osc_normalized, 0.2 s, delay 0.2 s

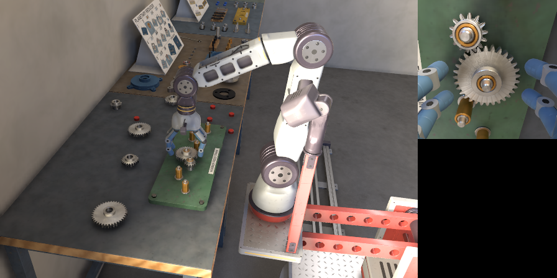R 634 38 55, 0 0 -100, 99 12 0, 80, tips 19 -48 147, 18 48 147, -18 47 147, -18 -48 147. Base. Camera 403 1109 826, 12 -82 -55, -99 -17 3

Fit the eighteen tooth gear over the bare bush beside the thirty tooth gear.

[0.192, -0.175, 0.052, -0.005, -0.002, -0.049, -0.26, 0.000, 0.000, 0.000, 0.000, 0.000, 0.000, 0.000, 0.000, 0.000, 0.000, 0.000, 0.000, 0.000, 0.000, 0.000]
